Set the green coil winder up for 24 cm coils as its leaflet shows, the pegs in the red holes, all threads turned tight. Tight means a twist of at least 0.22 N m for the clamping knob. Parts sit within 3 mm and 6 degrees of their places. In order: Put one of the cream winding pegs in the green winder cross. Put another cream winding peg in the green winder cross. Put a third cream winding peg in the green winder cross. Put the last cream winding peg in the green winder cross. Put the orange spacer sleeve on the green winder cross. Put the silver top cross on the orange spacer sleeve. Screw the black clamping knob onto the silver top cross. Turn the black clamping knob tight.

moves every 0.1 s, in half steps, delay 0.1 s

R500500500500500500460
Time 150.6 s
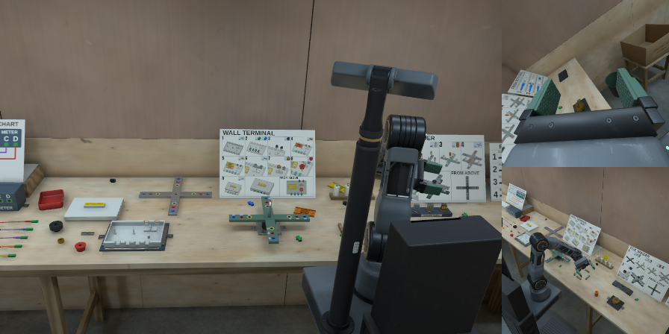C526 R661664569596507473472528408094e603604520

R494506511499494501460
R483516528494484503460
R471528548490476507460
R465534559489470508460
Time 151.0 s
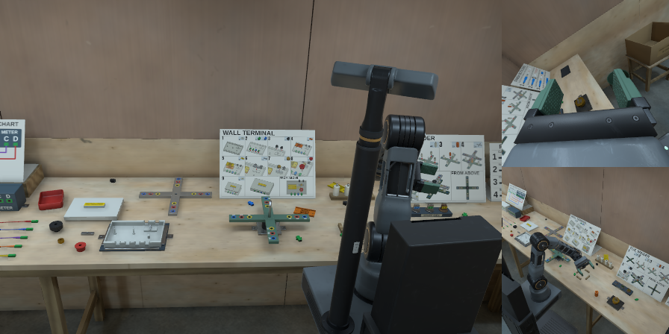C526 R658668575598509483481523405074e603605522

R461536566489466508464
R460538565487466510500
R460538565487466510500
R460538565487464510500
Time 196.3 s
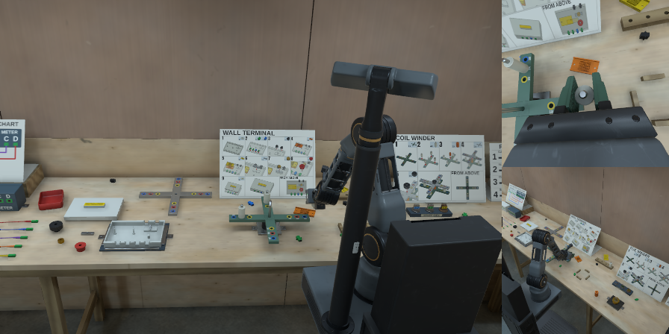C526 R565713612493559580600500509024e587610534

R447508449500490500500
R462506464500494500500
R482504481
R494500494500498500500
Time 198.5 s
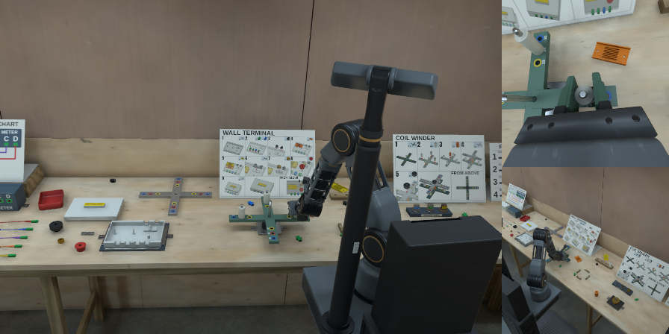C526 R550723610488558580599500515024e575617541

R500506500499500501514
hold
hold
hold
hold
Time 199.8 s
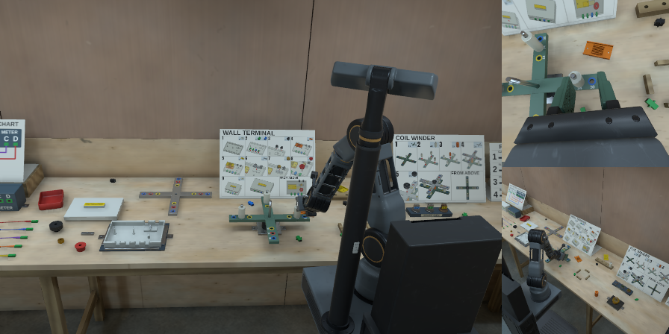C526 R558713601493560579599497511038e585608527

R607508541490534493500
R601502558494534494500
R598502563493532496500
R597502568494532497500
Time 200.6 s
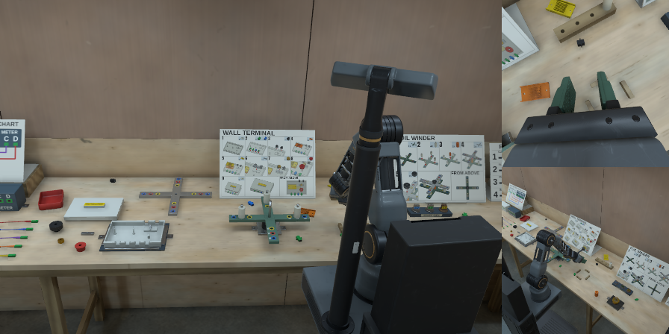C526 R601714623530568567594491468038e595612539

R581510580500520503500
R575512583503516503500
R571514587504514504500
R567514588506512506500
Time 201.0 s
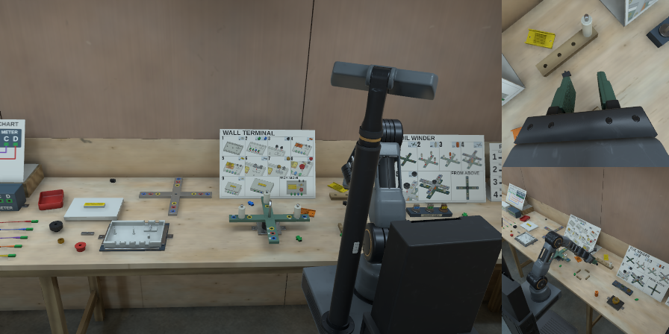C526 R620716643537569562588494453038e602622554

R561516588507508504500
R550514577508506503500
R536512560
R522508537504502501500
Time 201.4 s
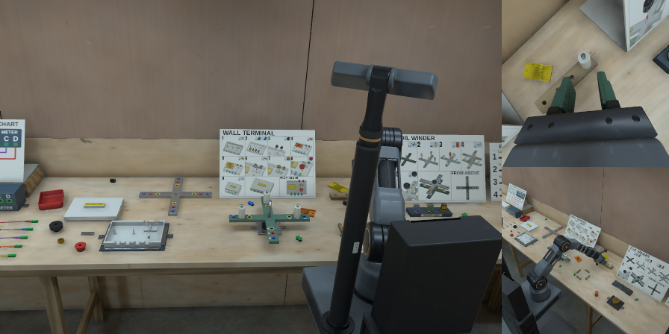C526 R632719660539568563585499448038e607632564

R510504516
hold
hold
hold
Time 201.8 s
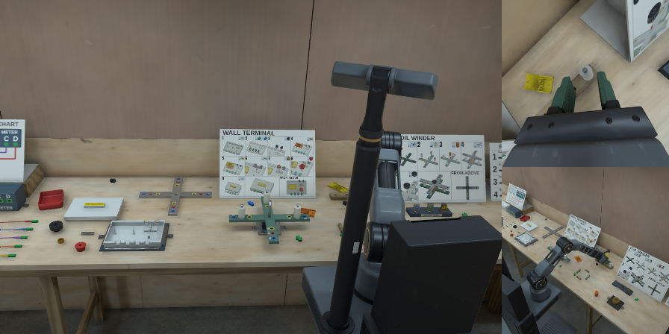C526 R633720663539567563585500448038e607634565

hold
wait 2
R507516513
R514532523
R517538528
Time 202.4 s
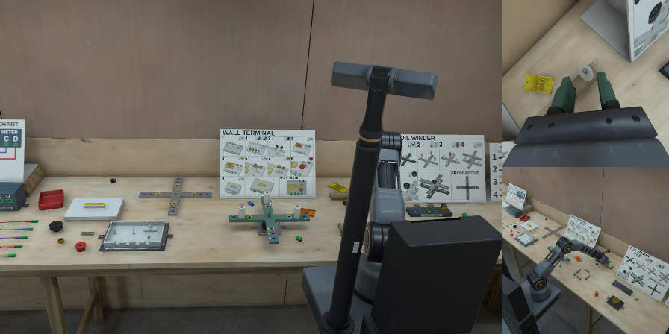C526 R634721664539567563585500448038e608635566

R514536526
R514532523
R514528520
R511524517
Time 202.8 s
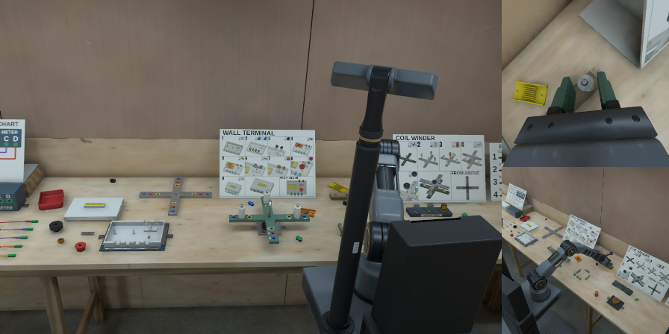C526 R638730670539567563585500448038e610645572

R508520514
R506512509
hold
hold
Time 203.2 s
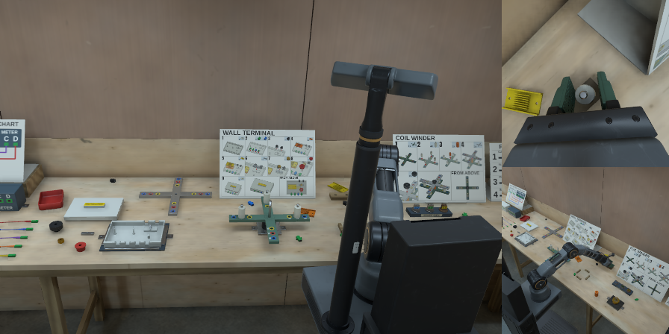C526 R639734673539567563585500448038e611649574

R500500500500500500476
R500500500
hold
hold
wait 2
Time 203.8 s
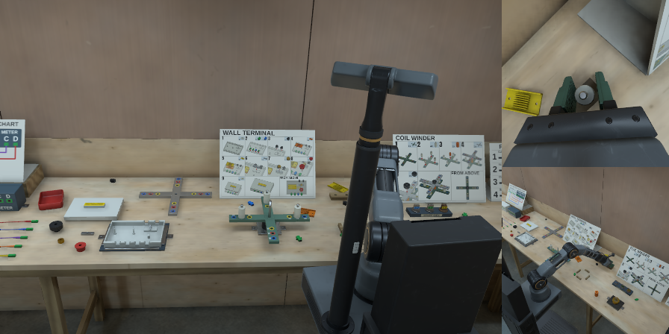C526 R639734673539567563585500448028e611649574

hold
hold
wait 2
R500476500500498500500
R497450497500496500500
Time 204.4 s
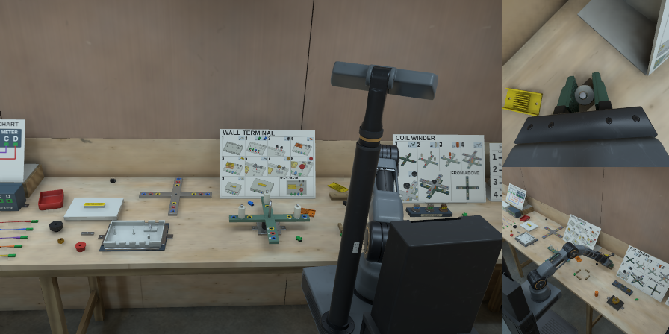C526 R639734673539567563585500448024e611649574

R489426486500492500500
R476416470500488500500
R461432449500486500500
R450458432500486500500
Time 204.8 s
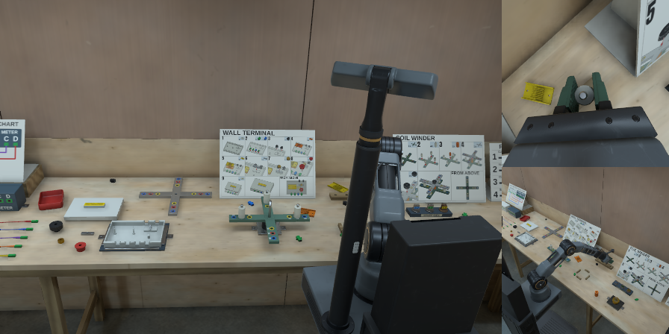C526 R636717668534567566589500454024e609633565

R444476423500488500500
R440484419499488501500
R434490416499486501500
R430492417500486500500
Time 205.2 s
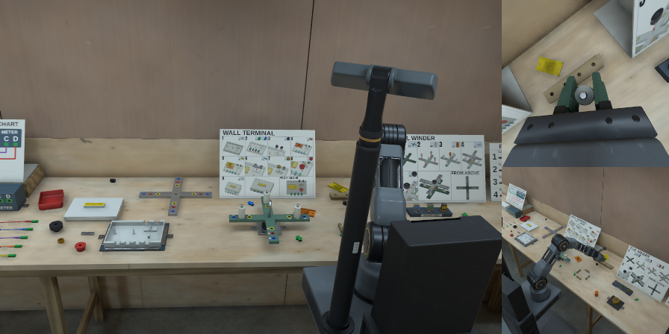C526 R623712651528567569593500463024e604620552

R425492417500486500500
R420494421499484501500
R417496424499484501500
R416500428500486500500
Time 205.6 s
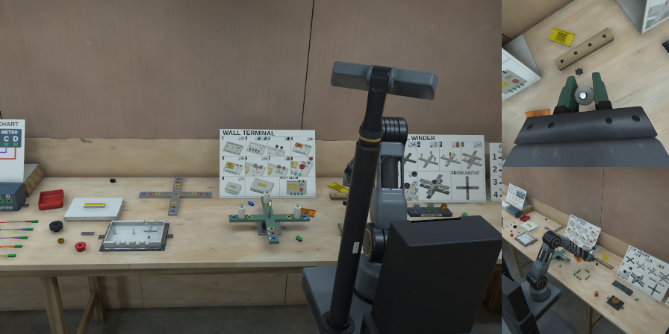C526 R607710634520567572596500473024e599612540

R412500430500486500500
R410500431499484501500
R409502433499484501500
R409502433500484500500
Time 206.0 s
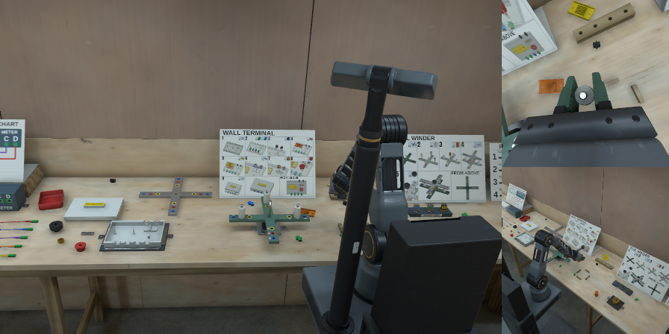C526 R591709620513567573598500482024e595609533

R409502433500486500500
R409500433500486500500
R409500433500484500500
R409502433499484501500
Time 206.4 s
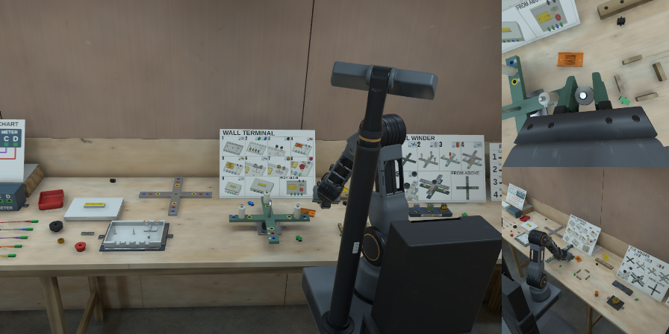C526 R569710604504566575600500494024e589606523

R409502433499484501500
R406504435499484501500
R404506442500484500500
R400508447499484499500
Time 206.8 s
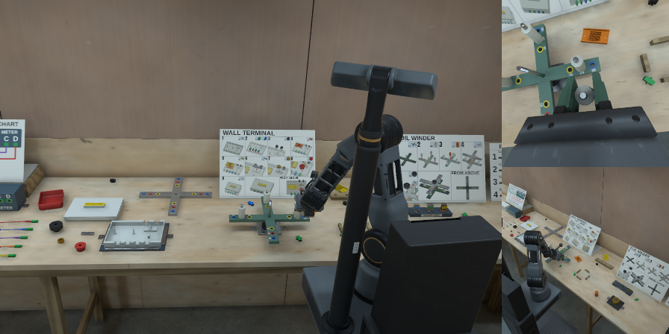C526 R552710591497567574600500504024e586606519

R397510452497484500500
R396512459499486501500
R397516466501486501500
R403518472500486500500
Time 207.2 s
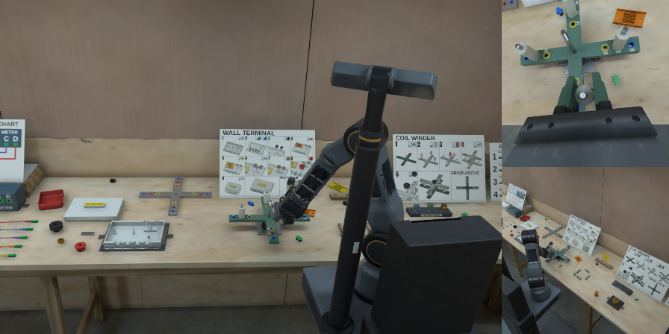C526 R531712580489567573599500515024e576608519

R425514481499488501500
R446510488499492501500
R472504494
hold
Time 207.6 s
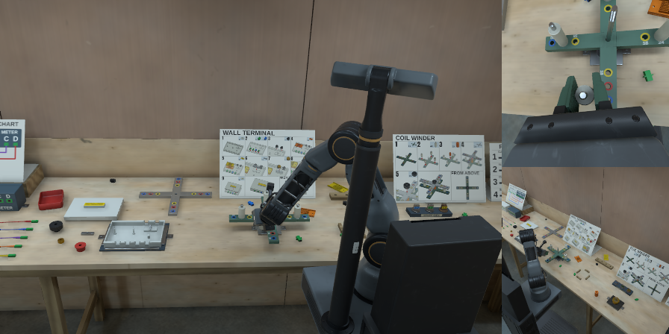C526 R513715576483567572597500523024e566612519

hold
hold
hold
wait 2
R525508512
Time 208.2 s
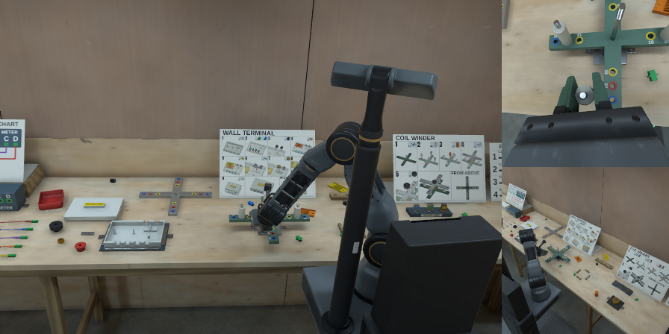C526 R513715576483567572597500523024e566612519

R551516523
R556516526
R546514522
R525514512
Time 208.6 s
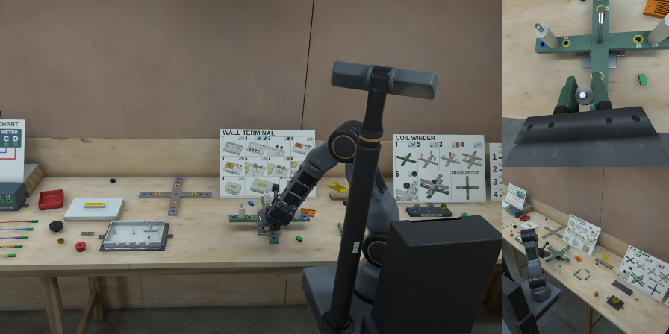C526 R522718580482567572597501523024e569612522

R510514504
R500514500
R500516500
R500518500
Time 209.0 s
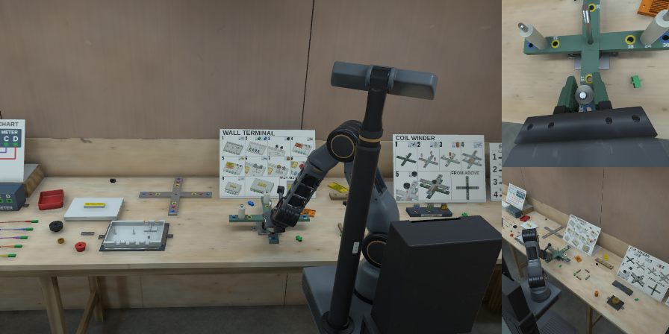C526 R525721581483567572597500523024e567613524

R500516500
R500510500
hold
hold
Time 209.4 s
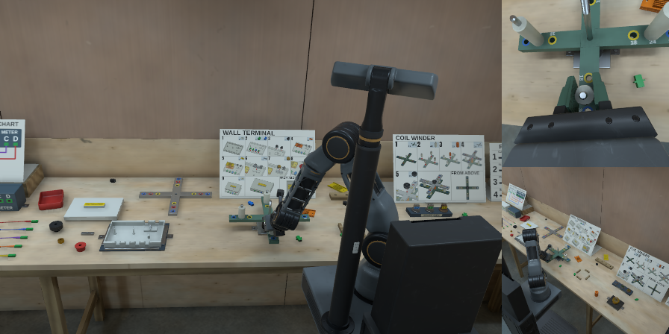C526 R525724581483567572597500523024e566614525

R500504500500500500513
hold
hold
hold
hold
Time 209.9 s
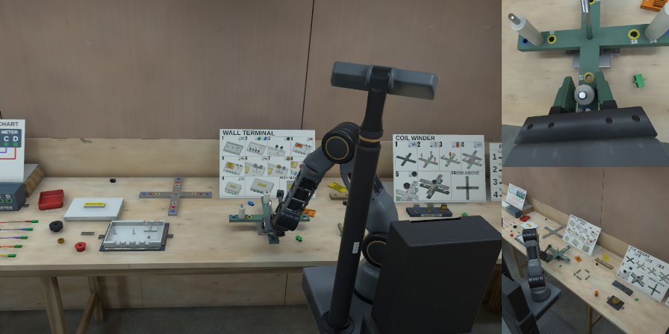C526 R525724581483567572597500523037e565615525

hold
R503486492
R504462479
R514440472500504500500
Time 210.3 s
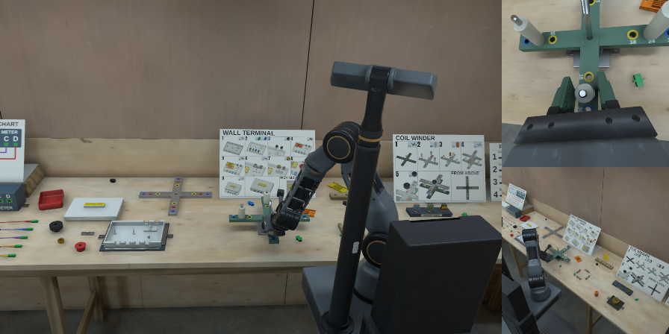C526 R525721579483567572597500523037e568612522

R530430476499512501500
R548432498497520500500
R566440528497524500500
R577450550497524500500
